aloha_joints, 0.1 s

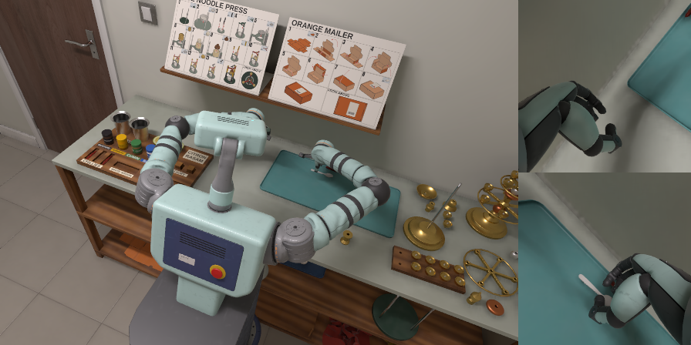R joints 105 66 -91 95 82 -67 88, 662 -210 62, 0 0 -100, 100 -6 0, 8, tips 14 25 91, 15 55 92, 5 36 63. L joints 100 43 -68 86 85 -88 83, 660 49 108, 0 1 -100, -99 16 1, 11, tips 15 -23 91, 14 -56 92, 5 -37 62. Torso joints 124. Base. Camera -447 -252 1056, 69 19 -70, 35 -93 9
[1.754, 0.758, -1.179, 1.501, 1.492, -1.538, 1.457, 0.14, 0.015, -0.023, 0.091, 0.014, -0.056, 0.092, 0.005, -0.037, 0.062, 1.840, 1.144, -1.588, 1.666, 1.434, -1.174, 1.528, 0.10, 0.014, 0.025, 0.091, 0.015, 0.055, 0.092, 0.005, 0.036, 0.063, 0.124, 0.000, 0.000, 0.000]

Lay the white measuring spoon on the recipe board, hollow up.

[1.754, 0.757, -1.179, 1.500, 1.492, -1.537, 1.456, 0.14, 0.015, -0.022, 0.091, 0.014, -0.056, 0.092, 0.005, -0.037, 0.062, 1.820, 1.103, -1.574, 1.549, 1.454, -1.134, 1.433, 0.11, 0.014, 0.025, 0.091, 0.015, 0.055, 0.092, 0.005, 0.036, 0.063, 0.124, 0.000, 0.000, 0.000]
